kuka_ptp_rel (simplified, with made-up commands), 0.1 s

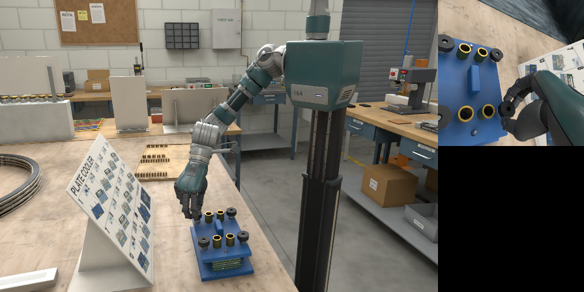R joints 29 30 -42 105 28 -70 23, 544 -60 89, 0 0 -100, 92 39 1, 20, tips 14 32 124, 24 68 125, 7 65 125, -10 41 57, -21 40 52. Torso joints 873. Base. Camera 1042 529 545, -67 -67 -32, -71 71 0

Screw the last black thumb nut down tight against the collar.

PTP_REL {A1 -0.73, A2 -2.32, A3 0.28, A4 0.17, A5 -5.51, A6 -3.93, A7 6.04}
GRIP(5.9)
SET_thumb({thumb_x -2.3, thumb_y -8.5, thumb_z 3.0})
SET_index({index_x 1.0, index_y 5.2, index_z 1.1})
SET_middle({middle_x 0.4, middle_y 4.9, middle_z 2.0})
